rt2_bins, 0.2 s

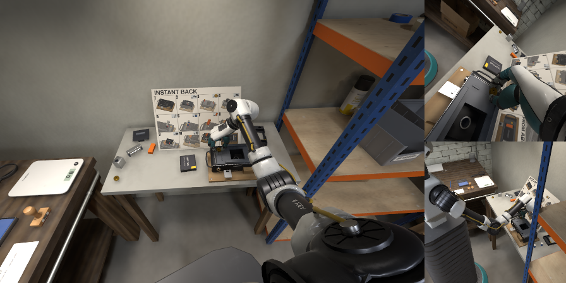R 529 -297 940, 0 -1 -100, 37 93 -1, 13, tips 14 33 124, 25 60 126, 6 61 125, -10 40 61, -21 39 55. Base. Head -26 46. Camera 66 -40 1537, 63 -30 -72, -44 -90 0

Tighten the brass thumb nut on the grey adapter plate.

0 128 128 128 130 129 47 255 128 128 128 128 128 128 128 128 128 128 128 127 128 128 127 128 128 128 128 128
